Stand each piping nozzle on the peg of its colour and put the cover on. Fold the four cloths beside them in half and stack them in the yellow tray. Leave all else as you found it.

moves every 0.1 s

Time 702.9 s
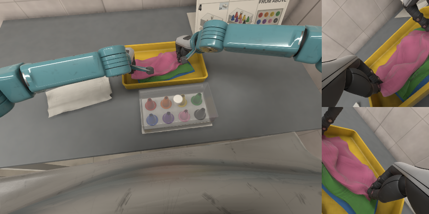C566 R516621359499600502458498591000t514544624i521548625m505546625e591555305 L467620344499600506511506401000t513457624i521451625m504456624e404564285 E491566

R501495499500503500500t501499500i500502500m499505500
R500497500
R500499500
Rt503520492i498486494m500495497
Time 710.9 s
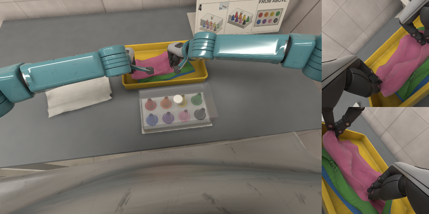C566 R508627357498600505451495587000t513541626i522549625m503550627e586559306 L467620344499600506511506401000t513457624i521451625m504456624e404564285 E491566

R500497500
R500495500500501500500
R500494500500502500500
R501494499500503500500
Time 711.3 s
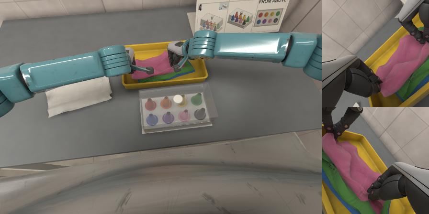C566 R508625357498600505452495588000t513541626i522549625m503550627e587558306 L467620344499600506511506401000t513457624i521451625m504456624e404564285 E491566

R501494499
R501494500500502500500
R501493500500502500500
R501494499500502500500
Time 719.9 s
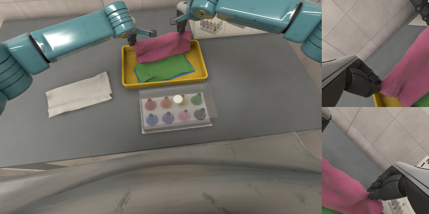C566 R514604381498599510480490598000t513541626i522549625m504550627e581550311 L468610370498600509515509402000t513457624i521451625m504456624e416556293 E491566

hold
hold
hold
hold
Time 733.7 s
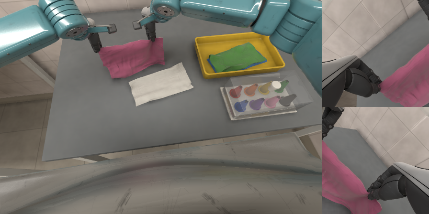C566 R486599366500600501463499593000t513541626i522549625m504550627e564548316 L440600353499600501531501405000t513457624i521451625m504456624e391553282 E491566

R493506520503500501500 L493506520503500501500
R493506520503500501500 L493505521503500501500
R493506520503500501500 L493506521503500501500
R494505520503500501500 L493505520503500501500
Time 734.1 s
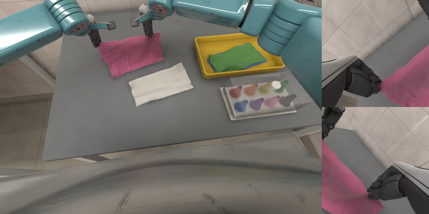C566 R483602374498600504463496593000t513541626i522549625m504550627e558550316 L437602361498600505531505405000t513457624i521451625m504456624e393553284 E491566

R494505520504500501500e487499500 L494504520504500501500
R493506520504500502500 L494505520504500501500
R494508519505500502500 L493508519504500501500
R495512517505500502500 L494511517505500501500
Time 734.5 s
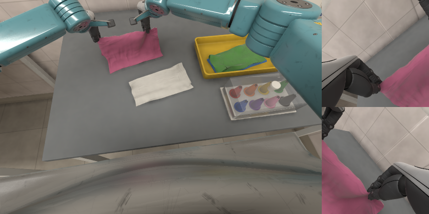C566 R480605384496599510463489592000t513541626i522549625m504550627e552551316 L434605371496599510531511406000t513457624i521451625m504456624e397554285 E491566

R496515514505500502500 L496515515505500502500
R496518511505500502500 L496518512505500502500
R497519510505500502500 L497519511505500501500
R497520510505500502500 L496519511505500501500
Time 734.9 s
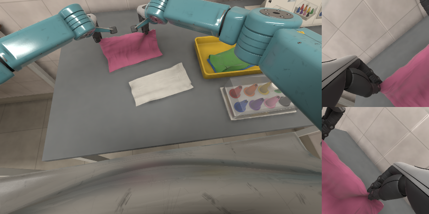C566 R478612389493598517464482591000t513541626i522549625m504550627e547555314 L432612376494598517531518407000t513457624i521451625m504456624e400558286 E491566

R497519510505500502500 L496520511505500502500
R496520509505500502500 L497519510506500502500e509508501
R497518509505500502500 L497518509505500502500
R498515507505500502500 L497515508505500501500
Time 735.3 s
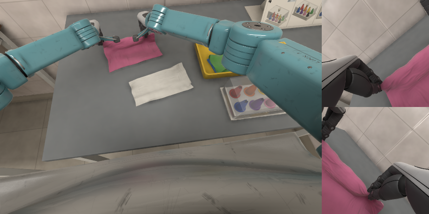C566 R477620393491597523464475590000t513541626i522549625m504550627e541560312 L431620381492597524530526408000t513457624i521451625m504456624e404562286 E491566

R498511506504500501500 L498511506504500501500
R499508504503500501500 L499508504
R499504502
L499501500501500500500
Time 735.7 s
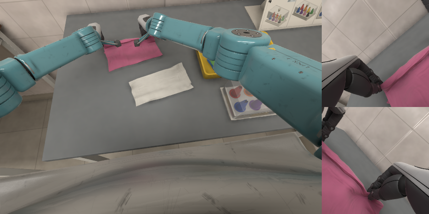C566 R476624395489595528464470589000t513541626i522549625m504550627e537562310 L430624383491596527530529409000t513457624i521451625m504456624e407564286 E491566

L500500500
hold
hold
hold
R501500501 L501500500
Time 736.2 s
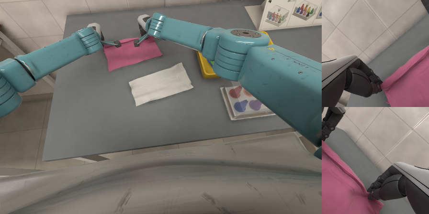C566 R476624395489595528464470589000t513541626i522549625m504550627e537562310 L430624383491595528530530409000t513457624i521451625m504456624e407564286 E491566

L501499500
R500499501
hold
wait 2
Rt506533485i497481490m501489493 Lt505474488i497518491m501505497
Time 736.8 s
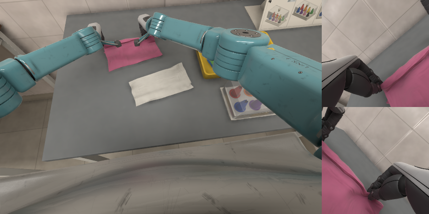C566 R476624396489595528464470589000t513541626i522549625m504550627e537562310 L430624383491595528530530409000t513457624i521451625m504456624e407564286 E491566

R500499500t504515494i499496498m501500497 L500499501t503490495i499504497m500495500
R500498501t503494498i499512500m501512498 L500498501t502510500i500488501m499482502
R500498501t503485499i499518501m502516499 Lt502517501i499484500m500483501
R500498500t503483499i499519500m502516500 L500498500t503520501i499482499m500485501
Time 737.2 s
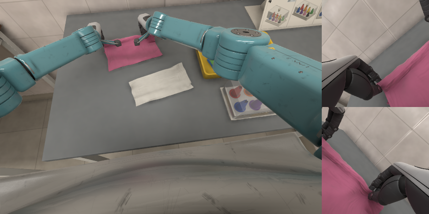C566 R476623396489595528464470589006t515538624i521558626m504559625e537561310 L430623384491595528530530409005t515463624i522442626m503443625e407564286 E491566

Rt501487500i500510500m501509501 Lt501513500i499489499m501491500
Rt500496500i500502499m500503500 Lt500504500i500496500
Li500501501
hold
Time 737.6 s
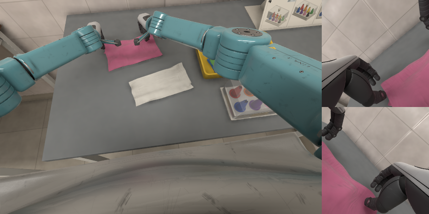C566 R476623396489595528464470589026t515526624i521568625m504567625e537561310 L430623384491595528530530409026t515474624i521432625m504434625e406564286 E491566

Ri500499500
hold
hold
R500495500499500500500 L500495500499500500500
R500490499498500499500 L501489498498500500500
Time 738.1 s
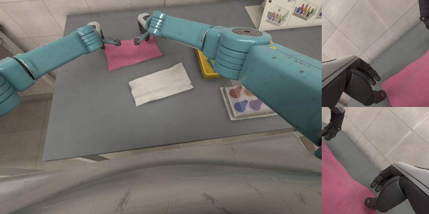C566 R476622396489596527464471589025t515526624i521567625m504567625e538561310 L430622383491596528530529409025t515474624i521433626m504434625e406563286 E491566

R502485497497500499500 L502484495497500499500
R504484496497500499500 L503483492496500498500
R508487493495500498500 L506486488495499498500
R512491490493500497500e519490507 L508492484493498498500
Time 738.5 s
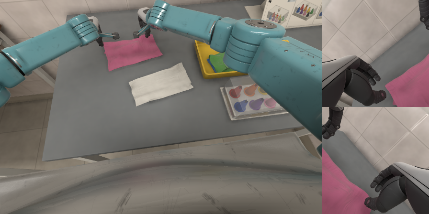C566 R478616394491597522464476590025t515527624i521567625m504567625e543558313 L431616380493597523531524408025t515474624i521433626m504434625e403560286 E491566

R514495489493500497500e520491506 L510497481493497498500e495495500
R515499489493499497500 L510499481494497498500
R515501488493499498500 L509501480494498498500
R514502488494500498500 L509501480494498497500
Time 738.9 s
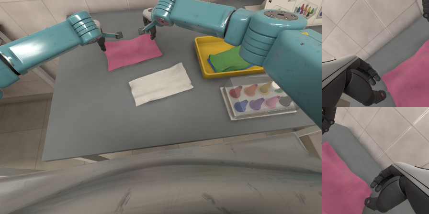C566 R485615388495599512463487592025t515527624i521567625m504567625e552555315 L436615371495599513535514407025t515474624i521433626m504434625e400559285 E491566

R513504488495500498500 L510503481494497498500
R512507487495500498500 L510506481495498498500
R511510487 L509509482497499499500
R507512487 L507512484
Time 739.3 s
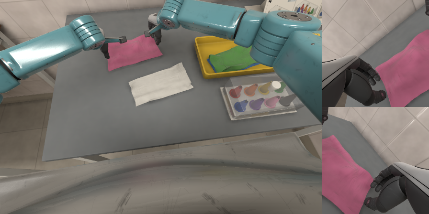C566 R489617384497600506462493592025t515527624i521567625m504567625e558556314 L439617364497600507538507408025t515474624i521433626m504434625e399561284 E491566

R506512488 L506513486
R504511490 L504513488
R503509493 L503510492e499502498
R502506495 L502507494
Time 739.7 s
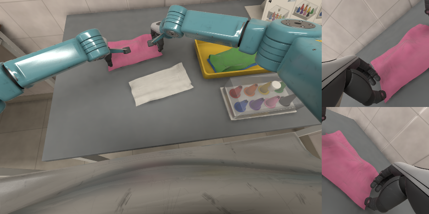C566 R492622379497600506462493592025t515527624i521567625m504567625e561559313 L442622358497600506538507408025t515474624i521433626m504434625e399564282 E491566

L501503497
hold
hold
hold
R500502500 L500502501
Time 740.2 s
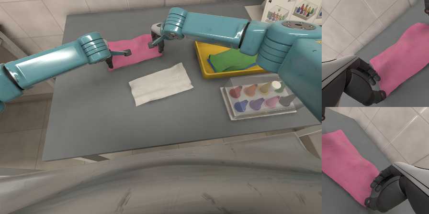C566 R492623378497600506462493592025t515527624i521567625m504567625e562559313 L442623357497600506538507408025t515474624i521433626m504434625e399564282 E491566

R500505499 L500504501
R499508499 L500507501
R499509499 L500509501
R500508499 L500509501
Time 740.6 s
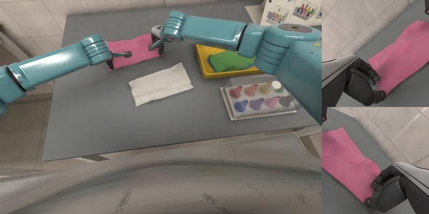C566 R492626378497600506462493592025t515527624i521567625m504567625e561561312 L442626357497600506538507408025t515474624i521433626m504434625e400565282 E491566

R500507499 L500507501
R499506500 L499506500
R499504500 L500504500
R500502499 L500502500
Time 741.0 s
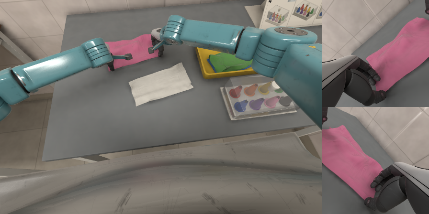C566 R492628377497600506462493592025t515527624i521567625m504567625e560562312 L442628357497600506538507408025t515474624i521433626m504434625e401566282 E491566

hold
hold
hold
hold
R500502501 L500501500
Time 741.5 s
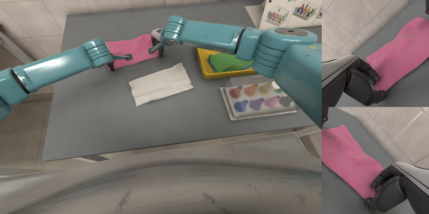C566 R492629377497600506462493592025t515527624i521567625m504567625e561562312 L442629358497600506538507408025t515474624i521433626m504434625e401566281 E491566

R500503501 L500503500
R499504500 L500504501
R500504500 L500504501
R500504500 L500504500t500499500
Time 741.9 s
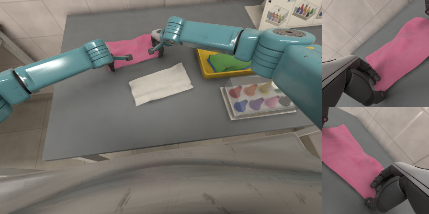C566 R492629378497600506462493592025t515527624i521567625m504567625e560563312 L442630358497600507538507408025t515474624i521433626m504434625e401567282 E491566

hold
R500505501 L499504500
hold
R500504500
L499505501
Lt501499501
hold
Rt502501500
L499505500
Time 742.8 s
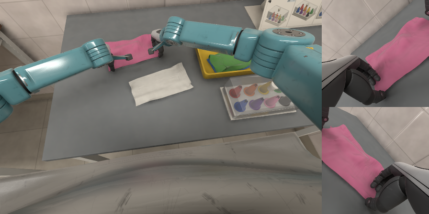C566 R492629378497600506462493592025t514527624i521567625m504567625e560563312 L442629358498600506538507408025t514473625i521433626m504434625e401567282 E491566

Rt501502500i500498500m500498500 Lt501495500i500504500m500502500
Rt501504500i500496500m500496500 Lt501493500i500506500m500505501
Ri500496500m500496500 L499504500m500505500
Rt501504500i500496500m500496500 Lt501492499i500506500m500505500
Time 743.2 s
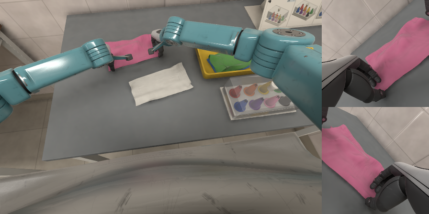C566 R492629378497600506462494592020t514528624i521563625m504563625e560563312 L442629358498600506538507408018t514471626i521439626m504438626e401567282 E491566

Rt501505500i500496500m500496500 Lt501491499i500506500m500506500
Ri500496500m500496500 Lt501490499i500506500
Rt501506500i500495500m500495500 Li500507500m500506500
Rt501507499i500495500m500495500 Lt501491499i500506500m500506500
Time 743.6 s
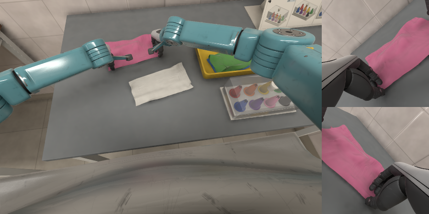C566 R491629378497600506462494592015t514528625i521558625m504558625e560563312 L442629358498600506538507408006t515467626i521446626m504445626e401567282 E491566

Rt501508499i500495500m500495500 L498503502t500491499i500507499m500506500
R500504502t501509499i500495500m500495500 Lt500491499i500507498m500506500
Ri500495500m500495500 Lt500491499m500506499
Rt501508499i500495499m500495500 L498504501t500491499
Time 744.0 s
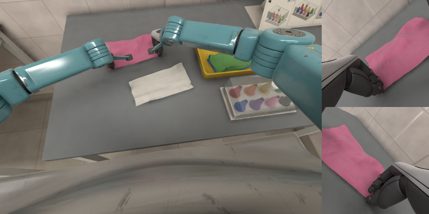C566 R491629378497600506462494592004t514533625i521552626m504552625e560563312 L442629358498600506538507408000t515462626i521452625m504452625e401567282 E491566

R501503501t501508499i500494499m500495500 Li500501500m501501500
Rt501508499m500495500 Lt502483494i499509497m501504498
Rt500507500 Lt503470488i498517492m501509495
R500504501t500507500 Lt505462482i497522488m501512493
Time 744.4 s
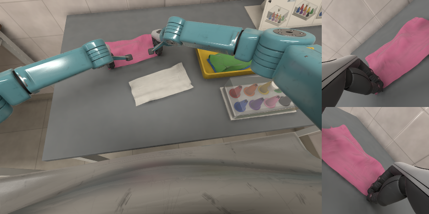C566 R492629377497600506462493592000t515537626i521549625m504547625e560563312 L442630358498600506538507408000t514458625i521452625m503454625e401567282 E491566

Rt500508499 Lt505464483i497521489m501510494
Rt501510499 Lm502509495
R501504502t502516494i499493497m501496498 Li497521489
R501504502t503527488i498485493m501492495
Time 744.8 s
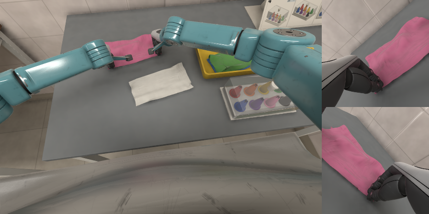C566 R492629377497600506462493592000t514539626i521549625m504547625e560563312 L442630358497600507538507408000t514456625i521452625m505454625e401567282 E491566

Rt505538482i497478488m501489493 Lt505467484
Rt505536483m501490494 L499503501
Rt505534484i496479489
hold
L499504501
R500503501
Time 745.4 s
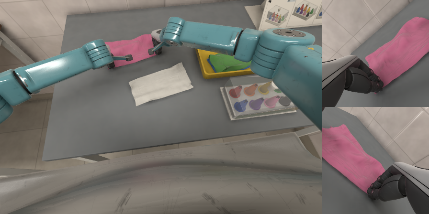C566 R492630378497600506462493592000t514544625i522548625m505546625e560563312 L442630358497600507538507408000t514456625i522452625m505454625e401567282 E491566

R500504501
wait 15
R500501502499499499500 L498501502499500500500
R500498503 L497498503498500500500
R499495504 L497494504
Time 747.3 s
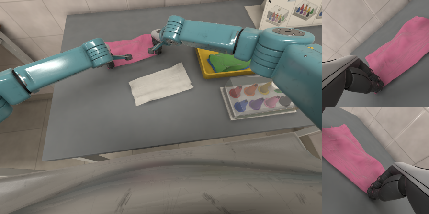C566 R492629378498600505461495592000t514545625i522548625m504546625e559562312 L442629358498600505538506408000t514456625i522452625m505454625e401567282 E491566

R499493503499500500500 L498492503499500499500
R499495501 L499495501
hold
R500500500
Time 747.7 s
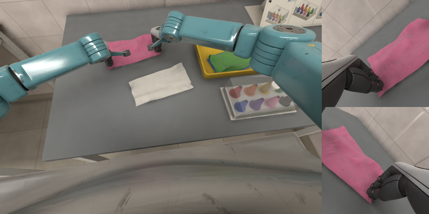C566 R491627378498600504461495592000t514545625i522548625m504546625e559561312 L441627359498600504538505408000t514455625i522452625m505454625e401566282 E491566

Rt501499500i499503501m500505501 Lt501501499i499498500m499496500
hold
hold
Rt501501499i500499499m499501500 Lt502487495i499508497m500502499
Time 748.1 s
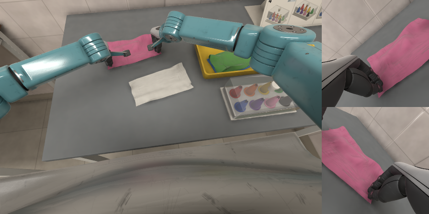C566 R491627378498600504461495592000t514542625i521552626m504550625e559561312 L441627359498600504538505408000t514458624i521449625m504451625e401566282 E491566

Rt501502499 Lt502484494i499510496m500503498
Lt501492497i500505498m500501499
Rt501504498i500498499 Lt501498499i500501499m500499500
Rm501499499 Li500501500
